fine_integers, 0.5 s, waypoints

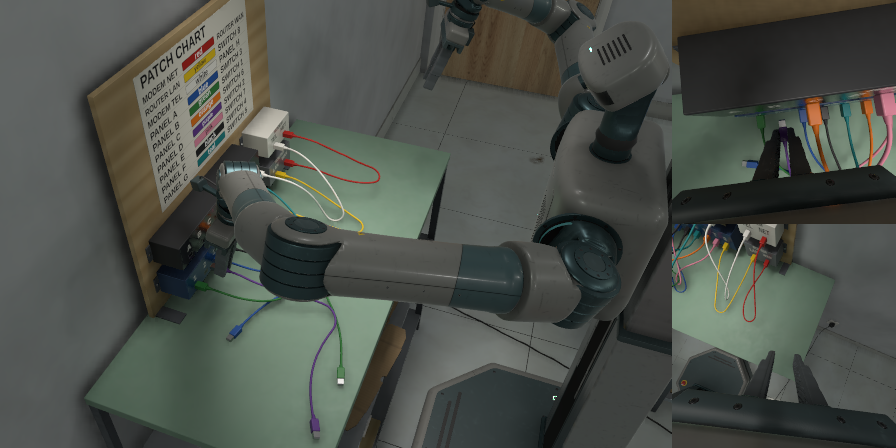R 453 -436 270, 29 8 -95, 26 -97 0, 34. L 731 187 90, 24 0 -97, 0 -100 0, 14. Base. Camera 211 977 1054, 24 -70 -67, -94 -34 2
45334,-43632,26989,-30353,-3934,-4753,3381,73134,18659,9044,31175,64,3737,1382,0,0,0

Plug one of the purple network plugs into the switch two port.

45302,-43564,27077,-30346,-3935,-4758,3381,73578,18607,6844,31130,-5,3793,0,48,10,3
